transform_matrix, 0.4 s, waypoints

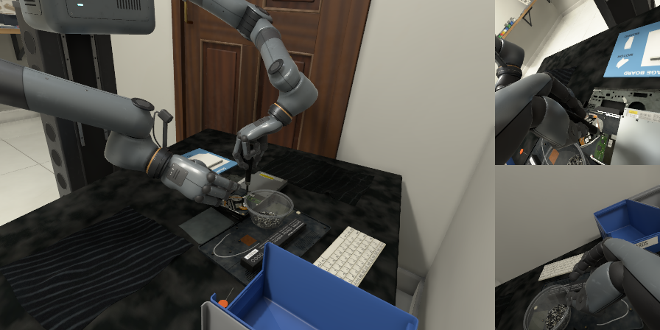R 541 -29 638, 30 81 -50, 94 -34 1, 8, tips 16 29 123, 25 64 125, 6 44 75, -13 40 67. L 484 129 619, 2 -7 -100, 64 77 -4, 7, tips 16 -34 123, 24 -57 124, 6 -59 124, -14 -43 56. Base. Camera 883 -468 960, -50 74 -44, 81 59 7
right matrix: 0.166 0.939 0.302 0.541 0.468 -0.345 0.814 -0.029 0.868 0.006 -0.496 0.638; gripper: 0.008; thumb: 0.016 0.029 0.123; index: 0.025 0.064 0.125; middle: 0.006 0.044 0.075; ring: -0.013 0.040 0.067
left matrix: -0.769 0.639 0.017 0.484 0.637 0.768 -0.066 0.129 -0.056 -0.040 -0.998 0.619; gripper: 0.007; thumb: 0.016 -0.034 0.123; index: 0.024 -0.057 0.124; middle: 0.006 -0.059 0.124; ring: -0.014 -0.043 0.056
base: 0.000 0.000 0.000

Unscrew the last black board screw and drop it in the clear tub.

right matrix: 0.165 0.939 0.301 0.542 0.469 -0.343 0.814 -0.029 0.868 0.007 -0.497 0.638; thumb: 0.017 0.029 0.124; index: 0.025 0.063 0.125
left matrix: -0.995 0.079 0.058 0.482 0.077 0.996 -0.041 0.127 -0.061 -0.037 -0.997 0.616; gripper: 0.000; thumb: 0.022 -0.069 0.106; index: 0.023 -0.039 0.116; middle: 0.006 -0.040 0.114; ring: -0.013 -0.042 0.057
